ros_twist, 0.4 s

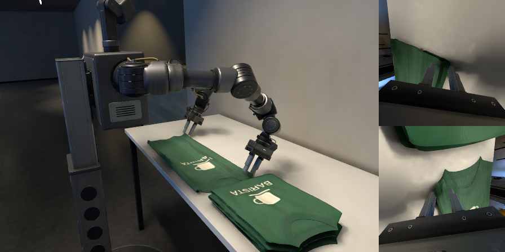R 508 -298 33, -52 1 -85, -85 0 52, 32. L 509 332 33, -52 0 -85, 85 0 -52, 32. Base. Camera -163 -1207 555, 39 88 -28, 91 -42 -4

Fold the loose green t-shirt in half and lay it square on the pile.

right_twist: {linear: {x: 0.066, y: -0.016, z: 0.036}, angular: {x: 0.00, y: -0.32, z: 0.00}}
right_gripper: {position: 0.032}
left_twist: {linear: {x: 0.066, y: 0.016, z: 0.037}, angular: {x: 0.01, y: -0.31, z: 0.00}}
left_gripper: {position: 0.032}
cmd_vel: {linear: {x: 0.000, y: 0.000}, angular: {z: 0.000}}
